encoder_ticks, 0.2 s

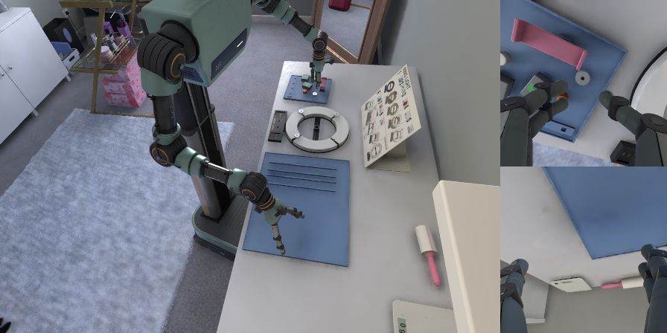R joints -13 10 101 9 -54 -88, 470 -289 137, 55 0 -83, 0 100 0, 126, tips 0 -75 146, 12 74 147, -12 74 147. L joints -31 58 78 66 -53 109, 242 595 96, 0 0 -100, 54 -84 0, 35, tips 0 27 146, 12 -26 147, -12 -26 147. Torso joints 880. Base. Camera 653 -770 1121, -35 53 -77, 88 46 -8
1896,2167,3198,2147,1433,1051,126,0,-75,146,12,74,147,-12,74,147,1694,2714,2930,2797,1443,3293,35,0,27,146,12,-26,147,-12,-26,147,880,0,0,2048

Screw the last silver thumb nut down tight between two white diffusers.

1896,2167,3198,2147,1433,1051,126,0,-75,146,12,74,147,-12,74,147,1700,2707,2924,2793,1442,3286,36,0,27,146,12,-26,147,-12,-26,147,880,0,0,2048
